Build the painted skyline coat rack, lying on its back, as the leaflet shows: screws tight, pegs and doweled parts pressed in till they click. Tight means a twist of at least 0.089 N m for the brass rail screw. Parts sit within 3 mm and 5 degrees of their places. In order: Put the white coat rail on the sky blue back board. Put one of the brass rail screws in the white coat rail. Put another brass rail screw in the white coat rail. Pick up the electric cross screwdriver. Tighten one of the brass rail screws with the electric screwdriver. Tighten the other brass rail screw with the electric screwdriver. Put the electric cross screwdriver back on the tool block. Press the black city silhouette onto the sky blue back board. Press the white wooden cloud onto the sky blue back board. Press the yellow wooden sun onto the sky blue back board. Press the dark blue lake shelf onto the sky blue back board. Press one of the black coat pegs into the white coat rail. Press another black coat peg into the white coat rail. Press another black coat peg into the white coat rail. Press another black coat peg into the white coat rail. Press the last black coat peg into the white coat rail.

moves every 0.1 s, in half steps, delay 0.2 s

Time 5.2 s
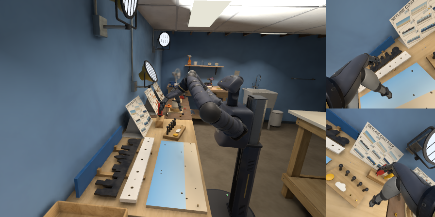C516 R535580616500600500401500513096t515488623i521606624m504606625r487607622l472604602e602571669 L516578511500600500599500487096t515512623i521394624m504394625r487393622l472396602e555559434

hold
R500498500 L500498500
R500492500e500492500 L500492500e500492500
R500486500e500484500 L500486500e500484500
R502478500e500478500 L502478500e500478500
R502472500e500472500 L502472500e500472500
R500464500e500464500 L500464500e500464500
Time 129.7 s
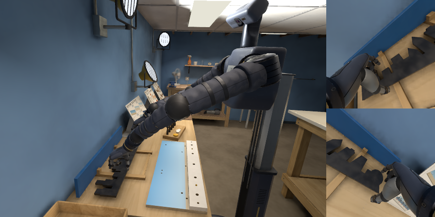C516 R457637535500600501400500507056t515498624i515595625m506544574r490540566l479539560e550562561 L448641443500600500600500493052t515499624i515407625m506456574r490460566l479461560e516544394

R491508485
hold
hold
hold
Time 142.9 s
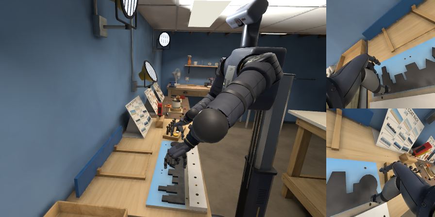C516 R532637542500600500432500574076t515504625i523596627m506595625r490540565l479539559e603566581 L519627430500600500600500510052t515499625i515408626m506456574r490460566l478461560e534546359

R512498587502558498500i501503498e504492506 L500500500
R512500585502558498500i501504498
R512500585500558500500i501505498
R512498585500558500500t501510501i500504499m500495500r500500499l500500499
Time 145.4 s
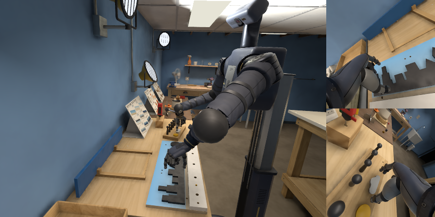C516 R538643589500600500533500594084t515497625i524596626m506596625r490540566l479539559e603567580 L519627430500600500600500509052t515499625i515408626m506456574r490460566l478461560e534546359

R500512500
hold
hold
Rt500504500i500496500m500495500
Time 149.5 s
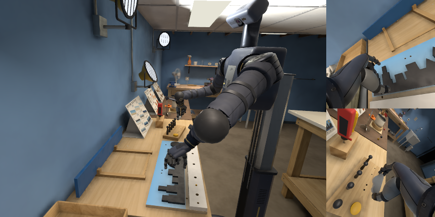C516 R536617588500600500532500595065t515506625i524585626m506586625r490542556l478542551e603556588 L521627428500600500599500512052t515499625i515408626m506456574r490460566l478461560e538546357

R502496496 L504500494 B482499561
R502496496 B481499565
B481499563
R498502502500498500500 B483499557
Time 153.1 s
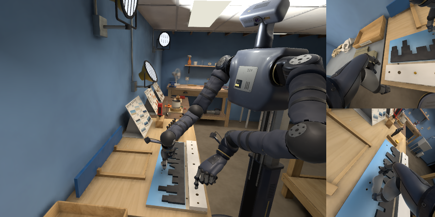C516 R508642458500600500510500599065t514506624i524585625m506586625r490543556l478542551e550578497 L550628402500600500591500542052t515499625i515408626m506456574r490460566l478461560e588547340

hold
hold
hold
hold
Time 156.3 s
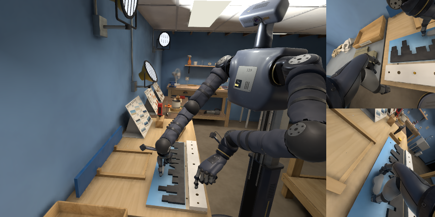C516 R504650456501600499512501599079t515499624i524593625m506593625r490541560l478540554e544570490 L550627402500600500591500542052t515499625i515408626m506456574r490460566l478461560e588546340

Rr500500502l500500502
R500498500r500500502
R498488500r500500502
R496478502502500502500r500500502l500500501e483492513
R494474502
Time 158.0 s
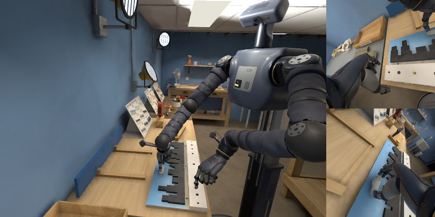C516 R503645456500600500512500599051t515513624i524580625m507579625r490540566l479539559e541569493 L550627402500600500591500542052t515499625i515408626m506456574r490460566l478461560e588546340

Rt500504500i500495500l500500501
Rt500502500i500499500m500499500
Rt500509499i499496499m500496499r500500499l500500498
Rt500502500i500499500m500499500r500500501l500500499
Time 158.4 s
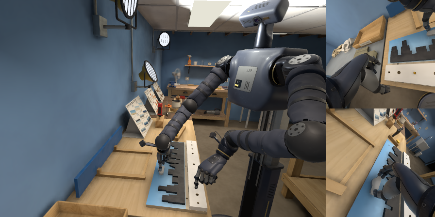C516 R503645456500600500512500599042t515518624i524574625m507575625r490540566l479539560e541569493 L550627402500600500591500542052t515499625i515408626m506456574r490460566l478461560e588546340

R500502500t500505500i500497500m500497500r499500500
R500512500t500498500i500501500m500501500r500500501l500500501
R500520502i500501500m500501500e499496488
R500522500e497494488
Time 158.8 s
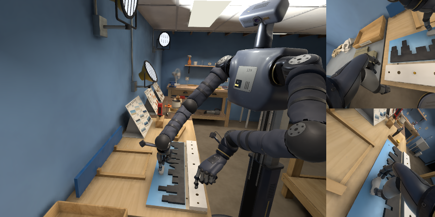C516 R503646456500600500512500599035t515522624i524572625m506572625r490540566l478539559e541569492 L550627402500600500591500542052t515499625i515408626m506456574r490460566l478461560e588546340

R498516500e497494488
R500518500t500498501e501496488
R500522500e503498488
R500522500m500500501e501498490
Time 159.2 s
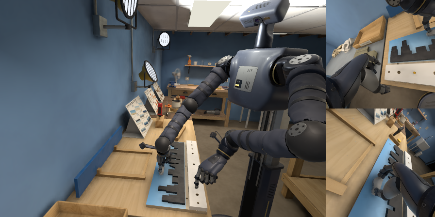C516 R503648456500600500512500599038t515521624i524574625m506574624r490540566l478539560e540567490 L550627402500600500591500542052t515499625i515408626m506456574r490460566l478461560e588546340

R500522502t500497501e501498492
Rt500496501m500499502
Rt500495501
hold
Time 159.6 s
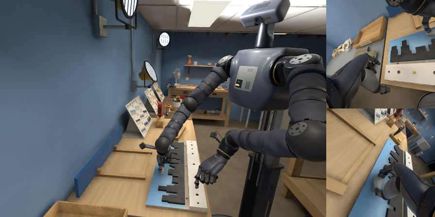C516 R503648456500600499511501599037t515522624i524574625m506575624r490540566l478539560e539566490 L550627402500600500591500542052t515499625i515408626m506456574r490460566l478461560e588546340

Rm500499502
R500520500t501492501i500503500m500503502
R500504500t501491501
R502488506t501490501m501504502e488498527
R502474534496500500500m500505502
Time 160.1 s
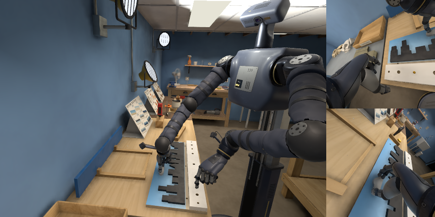C516 R503648456500600499511500599042t515518624i524576625m506574625r490540566l478539560e539567491 L550627402500600500591500542052t515499625i515408626m506456574r490460566l478461560e588547340

R501468570490498501500t500501500m500502500
R507470601486498501500t500504500m500500499
R512472619488500501500t500501499i500504500m500502498
R516476623e510486641
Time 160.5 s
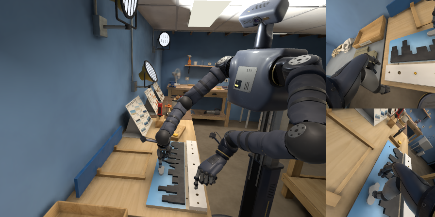C516 R503642469499600494510507599048t515514625i524577625m506578626r490540566l478539560e535568513 L550627402500600500591500542052t515499625i515408626m506456574r490460566l478461560e588547340

R520480620498500500500e515478627
R526484616m500501500e524476616
R530486616504500498500e531472606
R534490619506500498500e533468599
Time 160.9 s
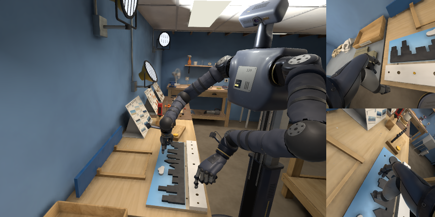C516 R508637495499600490510510599052t515513624i524580625m506580625r490540566l478539560e539564542 L550627402500600500591500542052t515499625i515408626m506456574r490460566l478461560e588547340

R536494619506500498500e538464593
R538498619506500498500e540460587
R538500617506500498500
R538502615506500498500
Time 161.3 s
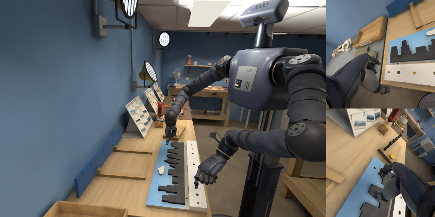C516 R515636522499600494510506599052t515513624i524580625m506580625r490540566l478539560e547556563 L550627402500600500591500542052t515499625i515408626m506456574r490460566l478461560e588546340

R538502615506500498500
R538502617506500500500
R536502615504500500500
R533500604
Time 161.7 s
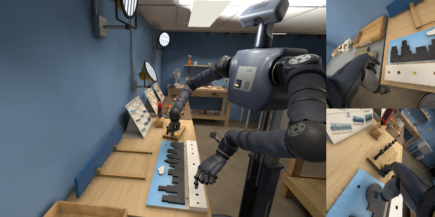C516 R524636547500600499510501599052t515513624i524580625m506580625r490540566l478539560e557545578 L550627402500600500591500542052t515499625i515408626m506456574r490460566l478461560e588546340

R528496590502500500500
R520496563
R511498539
R507500520
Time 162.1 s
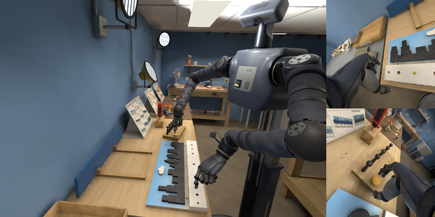C516 R530636567500600500510500599052t515513624i524580625m506580625r490540566l478539560e564534586 L550627402500600500591500542052t515499625i515408626m506456574r490460566l478461560e588546340

hold
hold
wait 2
R500516500
R500532500
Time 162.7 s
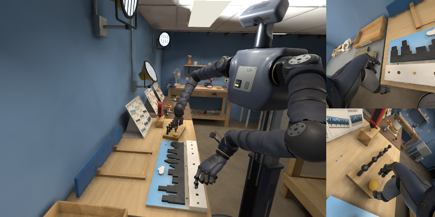C516 R530636569500600500510500599052t515513624i524580625m506580625r490540566l478539560e565533587 L550627402500600500591500542052t515499625i515408626m506456574r490460566l478461560e588547340

R500540500e489524487
R500540500
R498534498
R502526500
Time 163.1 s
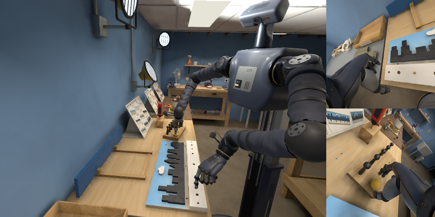C516 R530643569500600500510500599052t515513624i524580625m506580625r490540566l478539560e563538585 L550627402500600500591500542052t515499625i515408626m506456574r490460566l478461560e588547340

R502514500
hold
hold
Rt500504500i500496500m500496500
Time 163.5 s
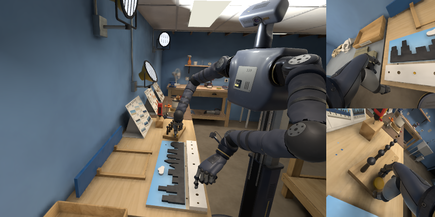C516 R530647569500600500510500599052t515513624i524580625m506580625r490540566l478539560e563540583 L550627402500600500591500542052t515499625i515408626m506456574r490460566l478461560e588547340

Rt500505500i500495500m500495500
Ri500495500m500495500
Rt500504500i500495500m500495500
Rt500503500i500495500m500495500
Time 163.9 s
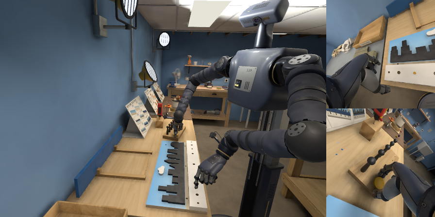C516 R530647569500600500510500599044t515517624i524576625m506576625r490540566l478539560e563540583 L550627402500600500591500542052t515499625i515408626m506456574r490460566l478461560e588547340

Rt500503500i500495500m500495500
Rt500503500i500495500m500495500
Rt499503500i500495500m500501500
Rt500499500i500499500m500499500
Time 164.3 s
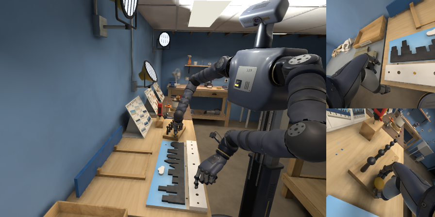C516 R530647569500600500510500599036t515520624i524570625m506571625r490540566l478539560e563540583 L550627402500600500591500542052t515499625i515408626m506456574r490460566l478461560e588547340

Rt500506499i500498499m500496498r500500499l500500499
Rt501513498i499495499m500492498r500500497l501500497
Ri499494499m500493498
Rt501513498i499494499r500500497l501501497
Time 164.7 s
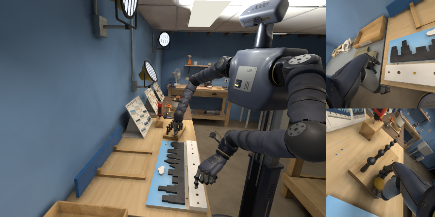C516 R530647569500600500510500599034t515521624i524569625m506570625r490540565l479539559e563540583 L550627402500600500591500542052t515499625i515408626m506456574r490460566l478461560e588547340

Ri499493498m500493498r500500497l501500498
Rt501513497m500492498l500500498
Rt501514497r500500497l500500498
Rr500500497l500500498
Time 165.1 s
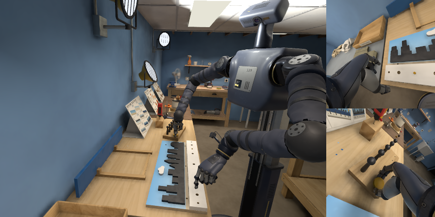C516 R530647569500600500510500599033t515521624i524569625m506570625r491540561l479539555e563540583 L550627402500600500591500542052t515499625i515408626m506456574r490460566l478461560e588547340

R500498500l500501498
R500490500t501515497r500501497l500501498
R500480500
R498474500i499492499l500501498
R498474496t501516496i499492498m499491497r499501499
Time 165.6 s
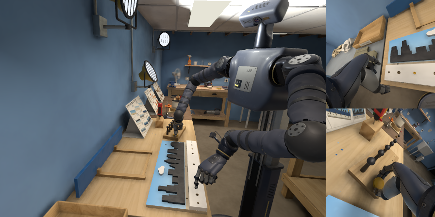C516 R530646569500600500510500599033t515521624i524569625m506570625r491541558l479541552e563539584 L550627402500600500591500542052t515499625i515408626m506456574r490460566l478461560e588547340

R492480477500498500500l500501499
R481486453500494498500t501517496r499501499
R467488426500488498500
R454490405500482500500
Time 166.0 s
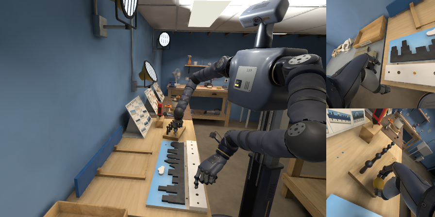C516 R529641566500600500509500600033t515521624i524568625m506570625r490541557l478542551e562539584 L550627402500600500591500542052t515499625i515408626m506456574r490460566l478461560e588547340

R446498404500476500500
R448508414500472500500e461540453
R460512439500478502500
R474510464500486502500
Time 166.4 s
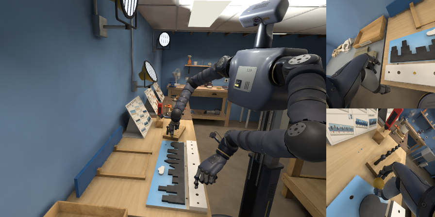C516 R519640547501600500494500600033t515521624i524568625m506570625r490542556l478542551e555548575 L550627402500600500591500542052t515499625i515408626m506456574r490460566l478461560e588546340

R489506483
R496502494500498500500
hold
R500500498
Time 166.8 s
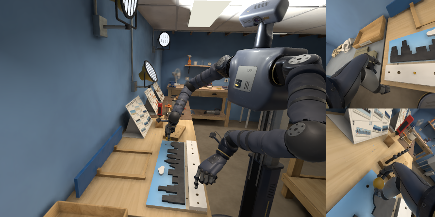C516 R514642539500600500485500599033t515521624i524568625m506570625r490542556l478542551e553551571 L550627402500600500591500542052t515499625i515408626m506456574r490460566l478461560e588546340

hold
hold
R500500500
hold
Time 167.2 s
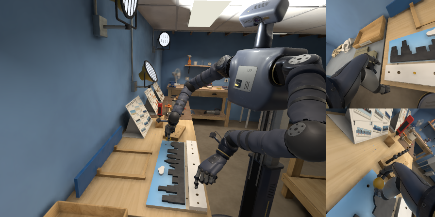C516 R514642539500600500485500599033t515521624i524568625m506570625r490542556l478542551e552551571 L550627402500600500591500542052t515499625i515408626m506456574r490460566l478461560e588546340

hold
R489512491
R479524483502500498500
R481526483
R487524487
R492520493
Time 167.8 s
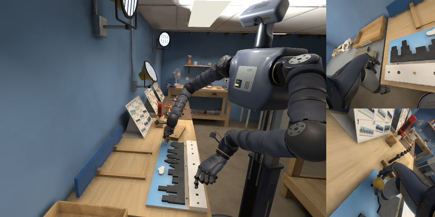C516 R511646536501600501485499599033t515521624i524568625m506570625r490542556l478542551e551555567 L550627402500600500591500542052t515499625i515408626m506456574r490460566l478461560e588546340

R500516500
R502508502
hold
R500500500
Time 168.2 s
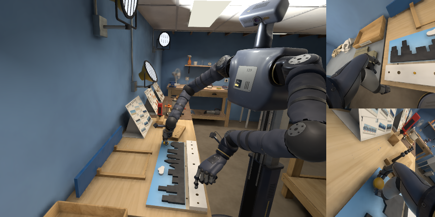C516 R510649536501600501485499599033t515521624i524568625m506570625r490542556l478542551e550557565 L550627402500600500591500542052t515499625i515408626m506456574r490460566l478461560e588546340

hold
hold
R500502500
R500504500t500513498i499494499m501494499r500501500
Rt500504500i500498500m500498500
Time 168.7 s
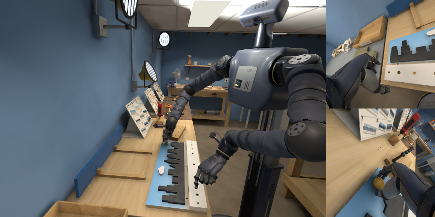C516 R510649535501600501485499599033t515521624i524568625m506570625r490542556l478542551e550557565 L550627402500600500591500542052t515499625i515408626m506456574r490460566l478461560e588546340

Rt500499500i500501500m500501500r500499500
Rt500498500i500502500m499502500r500499500
Rt500497500i500503500m500503500
Rt500496500i500504500m500504500
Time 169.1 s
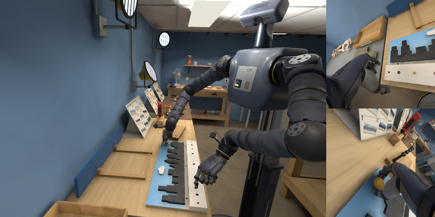C516 R510650536501600501485499599036t515519624i524570625m506571626r490541556l478542551e550557564 L550627402500600500591500542052t515499625i515408626m506456574r490460566l478461560e588546340

Rt500495500i500507500m500506500r500499504l500498504
Rt500497500i500506500l500499503
Rt500499500m501503500r500499507l501498506
Ri500502500l500500503
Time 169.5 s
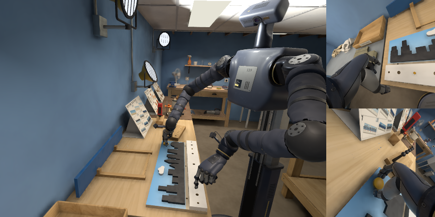C516 R510650536501600501485499599047t515515624i524577625m506577626r490540559l478540554e550557564 L550627402500600500591500542052t515499625i515408626m506456574r490460566l478461560e588546340

Rr500500504l500500503
Rr500500502l500500502
Rr500500502
R500488500
R500476500l501500501
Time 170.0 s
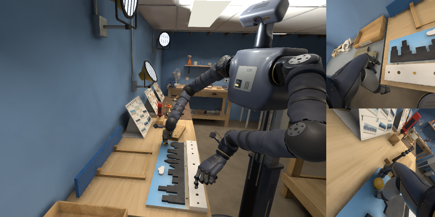C516 R510650536501600501485499599048t515515624i524578625m507578626r490540565l478540558e550557564 L550627402500600500591500542052t515499625i515408626m506456574r490460566l478461560e588546340

R500474500498500502500
R500480498
R500488498l500499501
hold
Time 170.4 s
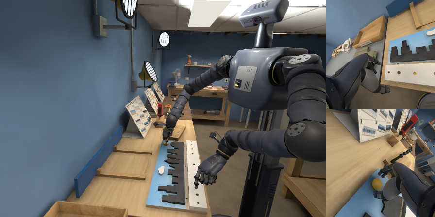C516 R510645535500600500485500599048t515515624i524578625m507578626r490540566l479540559e551555567 L550627402500600500591500542052t515499625i515408626m506456574r490460566l478461560e588546340

hold
Rt500504500i500496500m500495499
Rt500512500i500488500m500487499
Rt500512500i500488500
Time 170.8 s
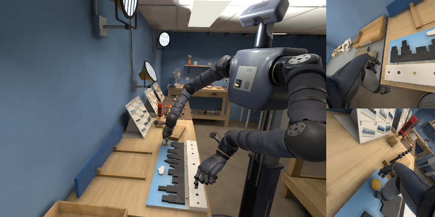C516 R510644535500600500485500599047t515515624i524578625m507577626r490540566l479539560e550554567 L550627402500600500591500542052t515499625i515408626m506456574r490460566l478461560e588546340

Rt500511500i500488500m500488500
Rt500510500i500494500m500496500
Rt500505500i500494500m500496500
Rt500503500i500495500m500496500
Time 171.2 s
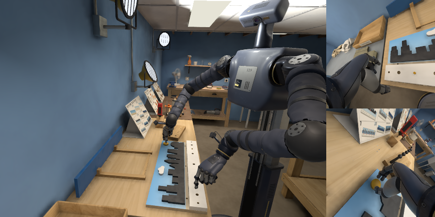C516 R510644535500600500485500599019t515529624i524564626m507563625r490540566l479539560e550554567 L550627402500600500591500542052t515499625i515408626m506456574r490460566l478461560e588546340

Ri500498500m500499500
Rt501507498i499496499m500497499r500500499l500501499
Rt500503499i500498499m500499499r500501500l500501500
R500502500t501508498i499495499m499496499r500501499l500500498
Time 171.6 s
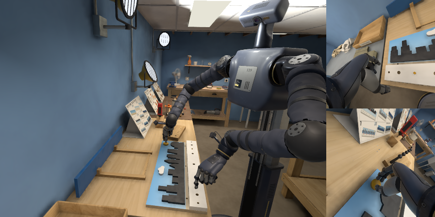C516 R510644535500600500485500599013t515532624i524560626m507561625r490540566l479539560e550554567 L550627402500600500591500542052t515499625i515408626m506456574r490460566l478461560e588546340

R500512500t501512496i499493498m499494498r500500497l501500497
R500520500t501514495i499493498m499493498r500500497
R502522500t499494502i501504501m500502501r500500502l500500502
R500518500r500500502l500500502
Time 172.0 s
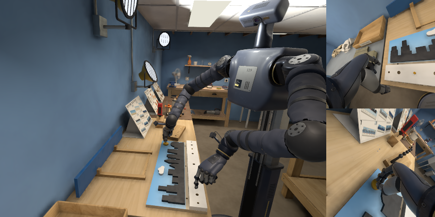C516 R510647535500600500485500599000t516544621i523554624m506554623r490540563l479539557e551556566 L550627402500600500591500542052t515499625i515408626m506456574r490460566l478461560e588546340

R502516500m501505502r500500502e494502496
R502520500t499492503i501507502m501504502r500500501l500500501
Rt499490503i501508502
Rt499489504i501509503m501505503
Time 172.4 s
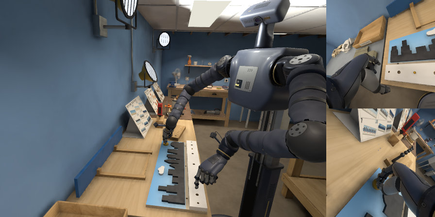C516 R510648535499600500485499599000t516542622i523554624m506557624r490540565l479539559e550556565 L550627402500600500591500542052t515499625i515408626m506456574r490460566l478461560e588547340

Rt499487504i501509503
Rt499485504i501510503
Rt499484504i502510503m500506503
Rt499482504i502510503
R500518500t499478503i502514503m500510503
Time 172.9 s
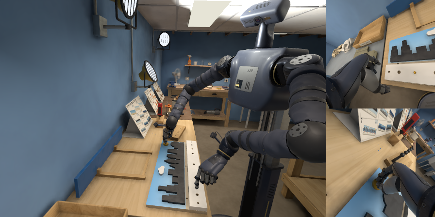C516 R510648535499600500485500599000t515542623i523556624m506557624r490540566l478539560e550556565 L550627402500600500591500542052t515499625i515408626m506456574r490460566l478461560e588547340

R500502500t499476503i502515503m500511503
R496482496498496498500t499476503i502515503m500511503
R475462482500484500500t500493501i501508501
R454444463500470500500t501508499i499495499m500498499
R447438452500464500500t501512498i499492498m500495498
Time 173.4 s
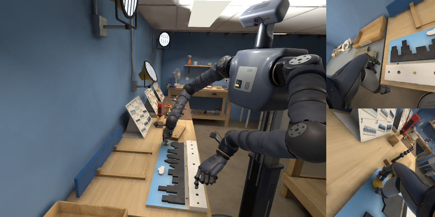C516 R509645535500600500482500598035t514519626i525571627m506568627r490540566l478539560e549554566 L550627402500600500591500542052t515499625i515408626m506456574r490460566l478461560e588547340

R447442452500464500500t500510498i499492498m500494498
R458458463500472500500t500505499
R471474478500482500500
R485486491
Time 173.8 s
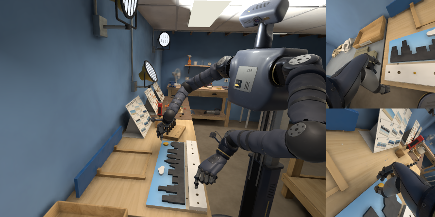C516 R498633525500600500458500591018t515530624i524563625m506563625r490540566l478539560e544551565 L550627402500600500591500542052t515499625i515408626m506456574r490460566l478461560e588547340

hold
hold
hold
B501500499
